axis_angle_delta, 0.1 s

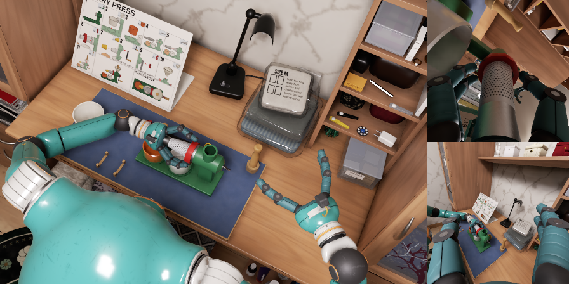R 311 -285 515, 66 75 -7, 74 -64 20, 126, tips 0 -75 146, 12 74 147, -12 74 147. L 459 32 134, 0 -100 0, 57 0 82, 72, tips 0 45 145, 12 -44 146, -12 -44 147. Base. Camera -273 -296 1442, 51 18 -84, 44 -89 8

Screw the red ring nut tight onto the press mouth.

left position: -0.2 0.0 -0.3; rotation: 0.05 1.00 0.00 1.6; gripper: 6.4; thumb: 0.0 -0.3 0.0; index: 0.0 0.5 0.0; middle: 0.0 0.5 0.0
base: 0.0 0.0 0.0
